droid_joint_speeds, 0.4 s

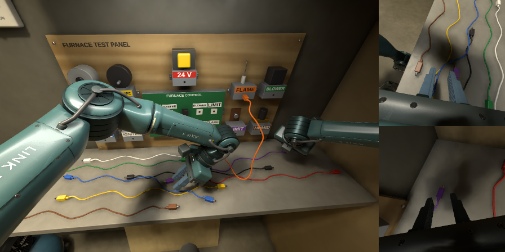R joints 102 54 -123 96 -128 67 -70, 564 -402 56, 46 -43 -78, -77 -63 -10, 34. L joints 98 -8 -119 76 -76 103 -3, 409 39 56, -9 64 -77, 99 14 1, 25. Torso joints 385. Base. Head 0 35. Camera 117 0 480, 82 0 -58, 0 -100 0

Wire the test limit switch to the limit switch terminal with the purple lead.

[-0.17, -0.17, 0.02, -0.37, 0.03, -0.08, 0.06, 0.69, -0.09, 0.06, -0.12, -0.15, -0.20, -0.13, -0.31, 0.78, 0.000, 0.000, 0.000, 0.000, 0.00, 0.00]
